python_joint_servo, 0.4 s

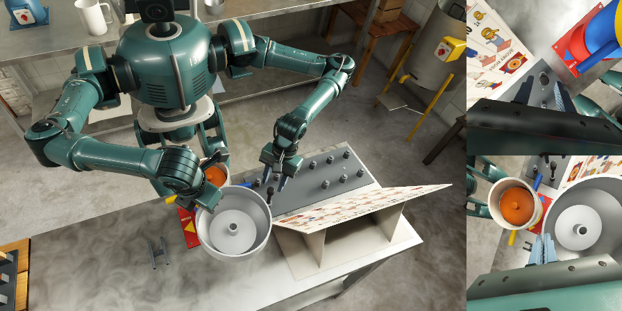R joints 105 17 -89 69 -64 96 -71, 502 -34 297, -16 21 -97, 81 58 -1, 4. L joints 83 58 -84 117 -95 77 5, 433 192 148, 15 -20 -97, -81 -58 0, 42. Torso joints 414. Base. Camera 844 -93 926, -57 21 -80, 35 94 1
right.servo_j([1.836, 0.296, -1.560, 1.202, -1.111, 1.667, -1.232])
right.gripper.move(0.004)
left.servo_j([1.448, 1.009, -1.468, 2.046, -1.655, 1.350, 0.087])
left.gripper.move(0.042)
torso.move(0.414)
base.move(0.000, 0.000, 0.000)

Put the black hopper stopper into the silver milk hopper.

right.servo_j([1.983, 0.378, -1.497, 1.384, -0.985, 1.734, -1.069])
right.gripper.move(0.000)
left.servo_j([1.448, 1.010, -1.468, 2.047, -1.656, 1.350, 0.088])
